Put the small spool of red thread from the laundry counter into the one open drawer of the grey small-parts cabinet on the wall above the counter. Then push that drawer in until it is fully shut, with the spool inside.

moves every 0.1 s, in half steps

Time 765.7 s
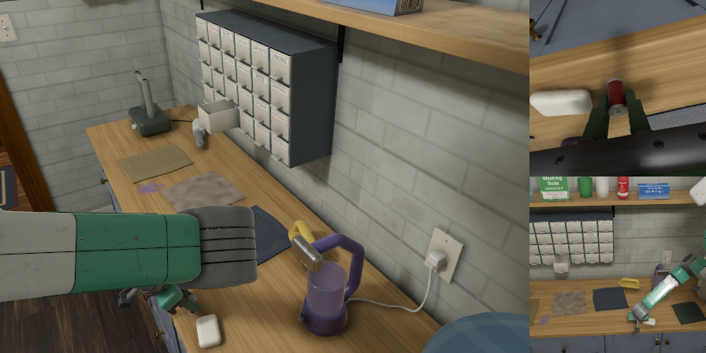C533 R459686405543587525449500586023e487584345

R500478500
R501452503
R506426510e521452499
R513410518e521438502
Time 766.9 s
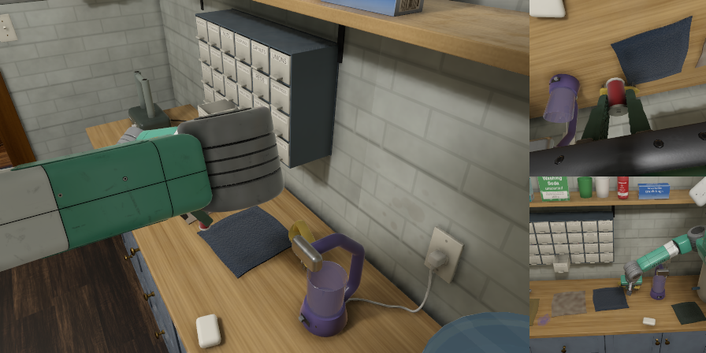C533 R469636422543587525449500586023e494551345

R534418556e496454507
R537426562e489458517
R541434569e486470522
R543442574e483482527
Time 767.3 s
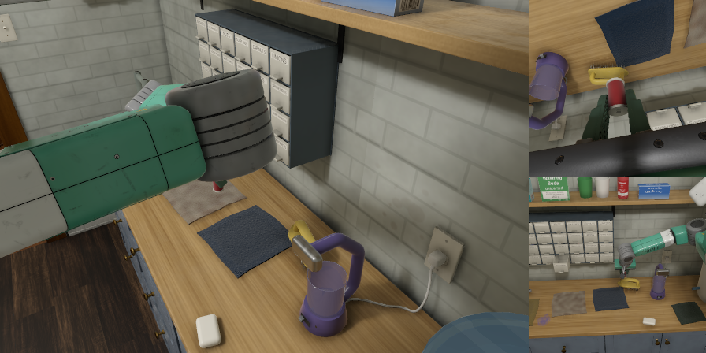C533 R478618437543587525449501586023e492543348

R547448579e480486535
R548458581e475492539
R551468583e470498545
R552474586
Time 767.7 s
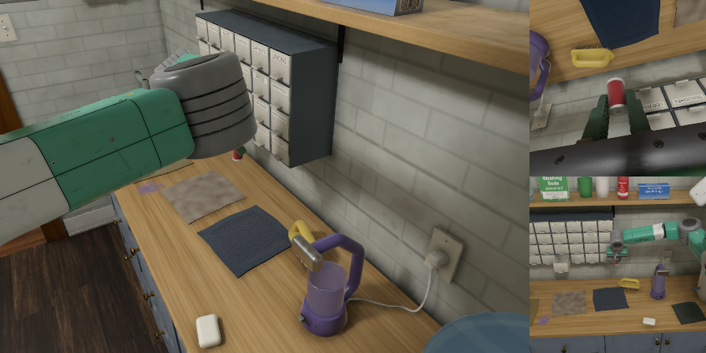C533 R488609455543587525449500586023e487541357

R551480588
R550490582
R538494565
R525500542
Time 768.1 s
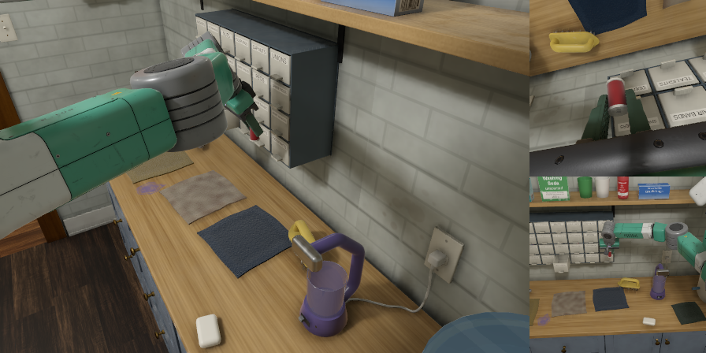C533 R497606471542587525449500586023e477545369

R514502521
hold
hold
hold
hold
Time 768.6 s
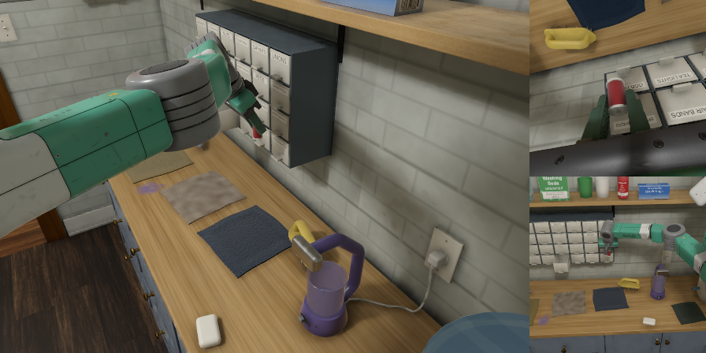C533 R498606472543587525449500586023e475547371

B500506500
B500517500
B500529500
B500540500
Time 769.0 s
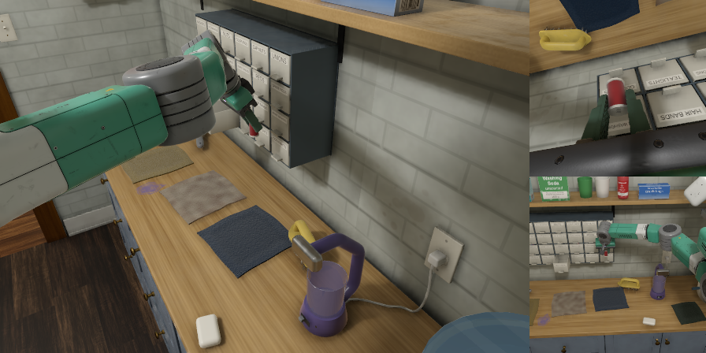C533 R495607478543587525449500586023e471547377

B500550500
B500557500
B500562500
B501564500
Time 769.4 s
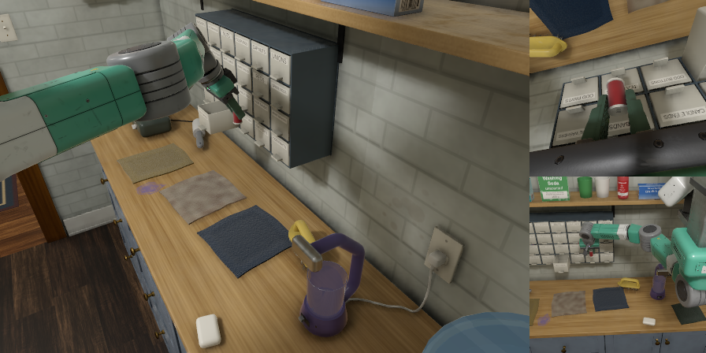C533 R485607495543587525449500586023e459547397

B501565500
B500564501
B500559501
R503500499 B500553500
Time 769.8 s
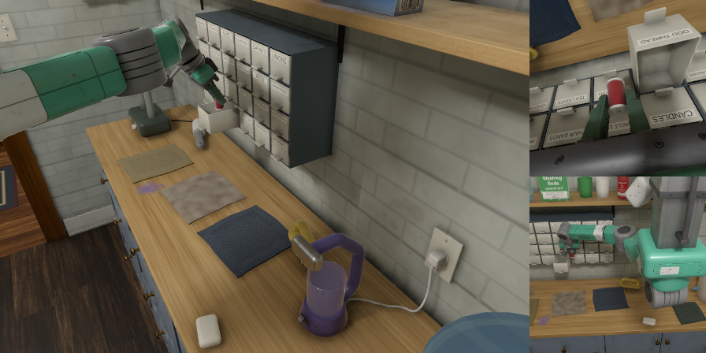C533 R469607523543587525449500586023e445547421

B500544500
B500534500
B500524500
B500512500
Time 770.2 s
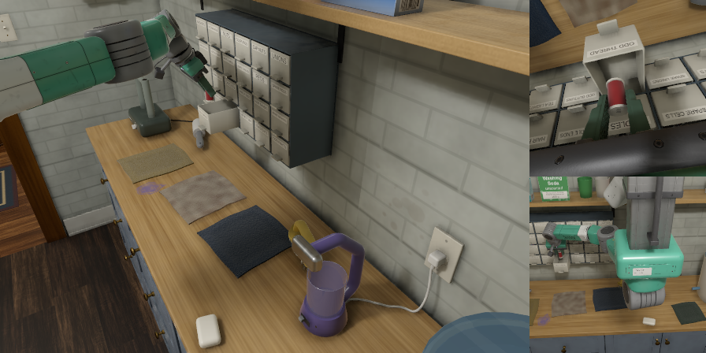C533 R461606536543587525449500586023e437547435

hold
hold
hold
hold
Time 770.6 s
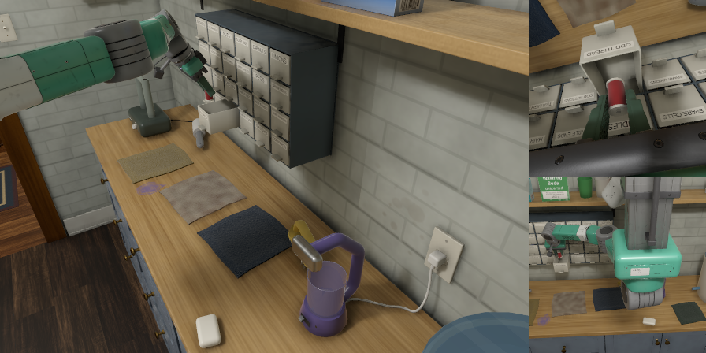C533 R460607537543587525449500586023e437547436

hold
R505516503
R512536506
R512550506
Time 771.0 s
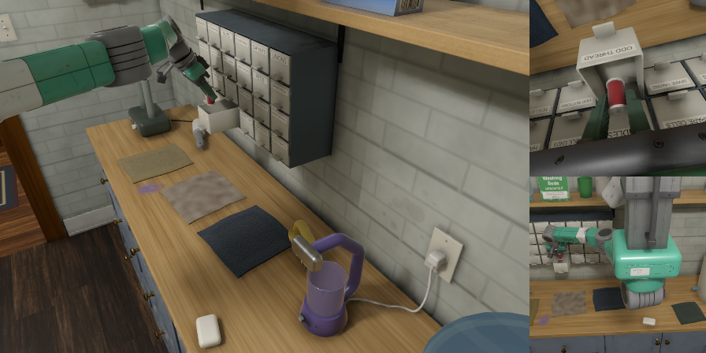C533 R462610537543587525449500586023e436549437

R513554505
R513560505
R509560505
R506550505
